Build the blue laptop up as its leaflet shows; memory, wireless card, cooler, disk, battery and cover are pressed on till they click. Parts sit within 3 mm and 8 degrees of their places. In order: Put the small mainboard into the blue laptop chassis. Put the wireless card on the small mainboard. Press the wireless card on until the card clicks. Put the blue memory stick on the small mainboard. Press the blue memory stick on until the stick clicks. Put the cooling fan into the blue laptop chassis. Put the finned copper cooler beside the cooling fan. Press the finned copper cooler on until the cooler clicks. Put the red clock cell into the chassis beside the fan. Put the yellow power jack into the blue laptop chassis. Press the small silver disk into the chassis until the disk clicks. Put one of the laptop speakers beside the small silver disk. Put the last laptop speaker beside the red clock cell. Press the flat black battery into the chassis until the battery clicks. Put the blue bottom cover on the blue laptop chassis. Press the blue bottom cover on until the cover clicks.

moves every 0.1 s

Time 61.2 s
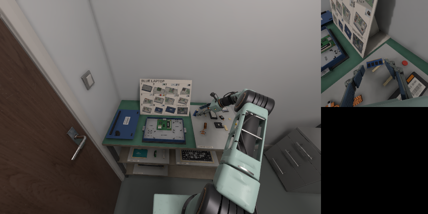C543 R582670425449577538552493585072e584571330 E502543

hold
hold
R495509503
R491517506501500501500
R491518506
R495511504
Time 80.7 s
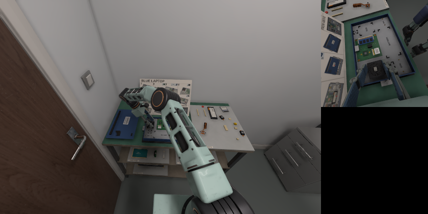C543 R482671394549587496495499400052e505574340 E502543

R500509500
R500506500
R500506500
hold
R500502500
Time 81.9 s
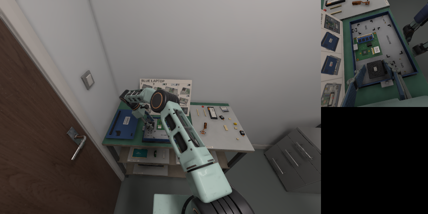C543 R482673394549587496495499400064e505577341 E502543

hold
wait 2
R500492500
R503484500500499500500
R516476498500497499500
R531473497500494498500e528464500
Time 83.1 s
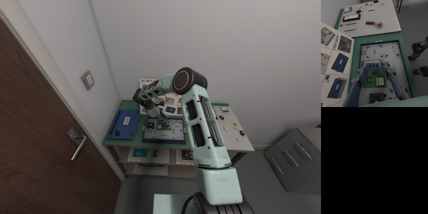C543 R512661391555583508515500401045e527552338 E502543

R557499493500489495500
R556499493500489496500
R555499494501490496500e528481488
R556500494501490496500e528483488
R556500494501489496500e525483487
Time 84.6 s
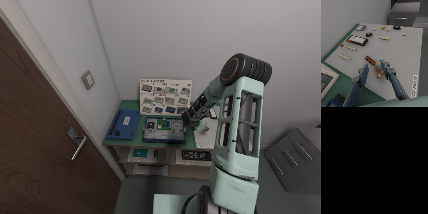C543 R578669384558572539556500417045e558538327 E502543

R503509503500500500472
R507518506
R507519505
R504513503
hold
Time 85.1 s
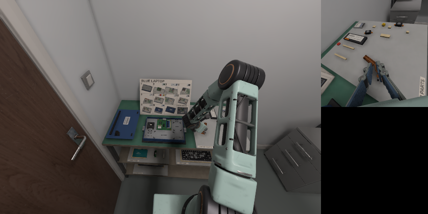C543 R580675386558572539556500417016e559545331 E502543

hold
R500500500
R500500500501500500483
hold
hold
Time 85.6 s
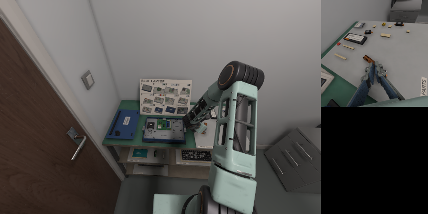C543 R580676386558572540556501417004e560545331 E502543

hold
hold
hold
hold
hold
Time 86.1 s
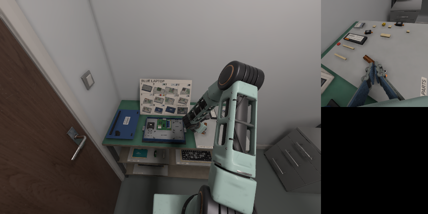C543 R581676386558571540556501417003e560545331 E502543

hold
hold
R500493500
R499483500
R495469500500498500500
R489460500500496500500e494467477
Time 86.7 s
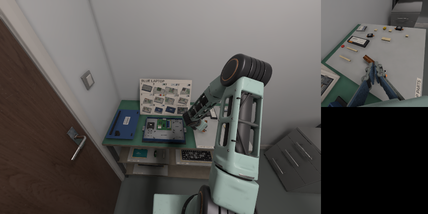C543 R579667386557571541558501418003e558539327 E502543

R476459500499492500500
R463467500499487500500
R454481501500484500500
R448491501500482500500
R446497501500481500500
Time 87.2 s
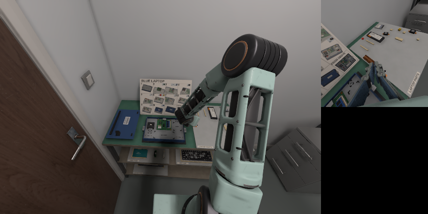C543 R556654386544572554578500437003e551526318 E502543

R446499501500481500500e491498500
R447501500500481500500
R448501500500481501500
R448500500500481501500
R447500500500481500500
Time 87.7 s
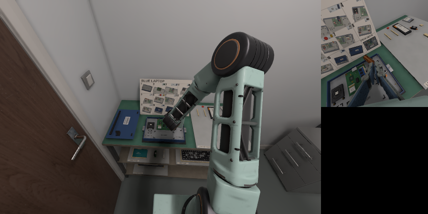C543 R527654386522572566595500468003e545525318 E502543

R447501500500482500500
R446500500500481501500
R446499500500481501500
R448500500500481500500
R446500500500480500500e493505506
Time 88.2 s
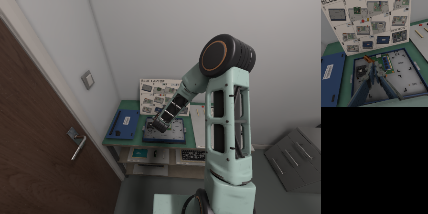C543 R498654385498572570600500503003e538526320 E502543

R446500499500481500500e494506507
R447500499500481501500e492506507
R446500500500481501500e491506506
R448501499500481500500
R448501499500481500500
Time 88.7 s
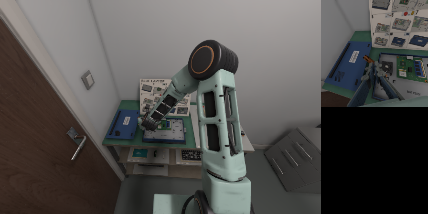C543 R469654385474572564592499538003e533530324 E502543

R447503499500481501500
R450508499500482501500
R462515499500486500500
R477518499500492500500
R490512500500496501500
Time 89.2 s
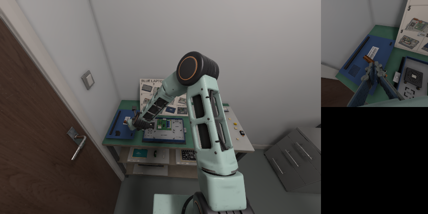C543 R448661384459572556580500560003e527538330 E502543

R498505500
hold
hold
hold
B500497500
B502493500
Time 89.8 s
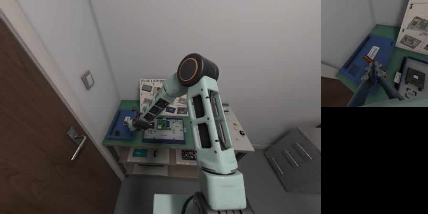C543 R448661384458572556580500560003e528540331 E502543

B504488500
B505484500
B506480500
R500499500 B508476500
B509472500
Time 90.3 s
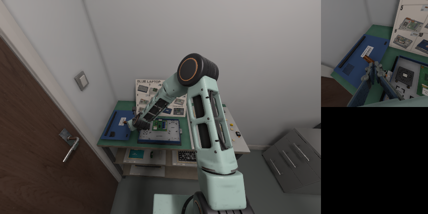C543 R448661384458572556580500560003e528540331 E502543

B510469500
B510467500
B511465499
B511464499
B512463500
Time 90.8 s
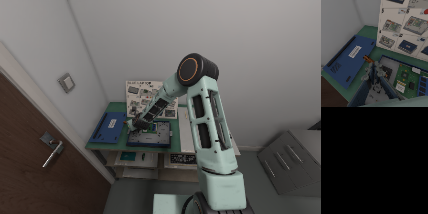C543 R448661384458572556580500560003e527540331 E502543

B512464500
B512464500
B511464500
B511465500
B510468500
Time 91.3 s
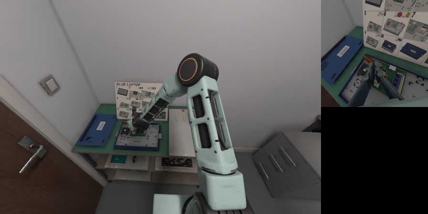C543 R448661384458572556580500560003e527540331 E502543

B509471500
B508475500
B507479500
B506483500
B504487500
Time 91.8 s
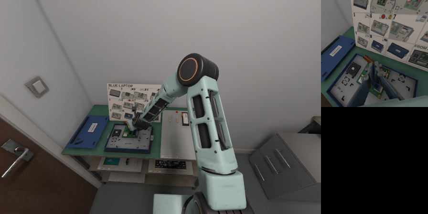C543 R448661384458572556580500560003e527540331 E502543

B502491500
hold
hold
hold
hold
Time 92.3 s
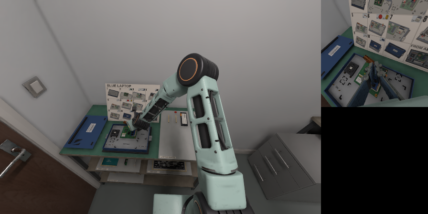C543 R448661384458572556580500560003e528540331 E502543

hold
R489500500500496500500
R476500500500491500500
R465504500500487500500e496515509
R461508500500486500500e501526516
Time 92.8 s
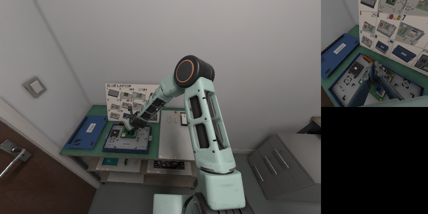C543 R439662384452572550572500569003e525543333 E502543

R470515500500489500500e504531518
R483518499500493501500e506530516
R493512499e507520510
Re504508504
R500500500500500500500
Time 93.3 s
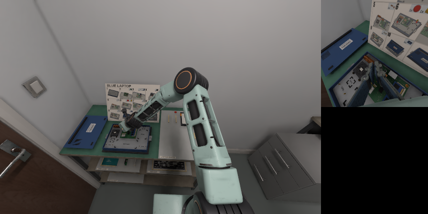C543 R430668384446572545564500577003e527554339 E502543

hold
R500502500
R498506499
R495510497
R496510498
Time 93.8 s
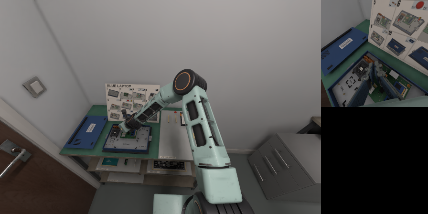C543 R429671383447572545564500577003e526556340 E502543

R498508499
R500506500
R500506500
hold
hold
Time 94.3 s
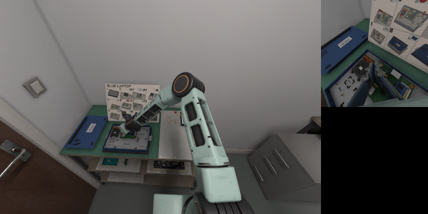C543 R429673383446572545564500577003e525559341 E502543

R501502500500500499510
R501500501500500499504
hold
hold
hold
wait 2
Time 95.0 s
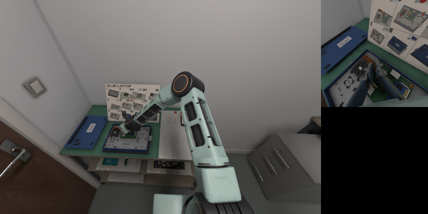C543 R429673383447572545564499577010e525559341 E502543

R500496500
R500493500
R501493500
R503495499500500500490
R508498498
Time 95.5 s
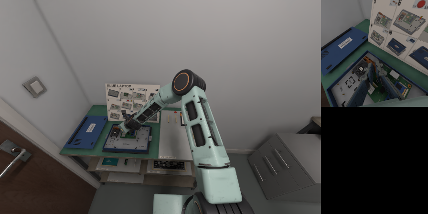C543 R430671383447572545564499577008e525556340 E502543

R513499497
R516500496e522504503
R516501495e525507504
R511503497499500501500
R503504500
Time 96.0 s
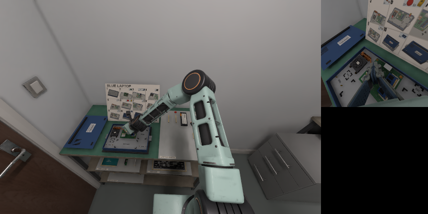C543 R436671381447572545564499577000e535558341 E502543

R499506500
R499506500
hold
hold
R499507501
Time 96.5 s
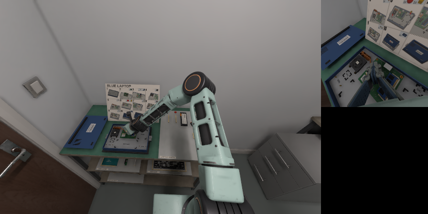C543 R436672382446571545564500577000e535560342 E502543

R498511502
R497515503
R496518503
hold
hold
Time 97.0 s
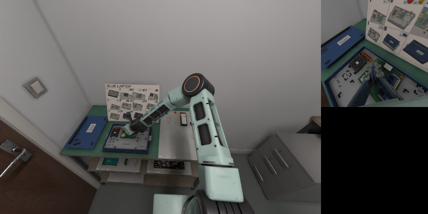C543 R435672383446571546564500577000e534561343 E502543

R499510501
R501503499
R501502499
R501502499
hold
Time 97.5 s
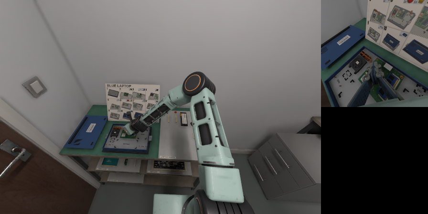C543 R436672382446571545564500577000e535560342 E502543

hold
R501494499
R503486501500501499510
R515478506500504500500
R530476512500508500500
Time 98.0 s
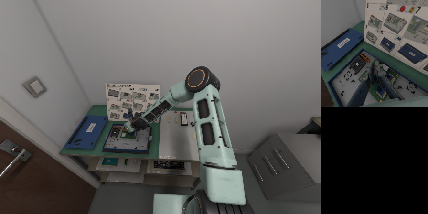C543 R441665383448572547567500574013e537554339 E502543

R544483515501512500500
R551492514501515501517
R554498511501515501500
R556499509501516501500
R555500508501516500500
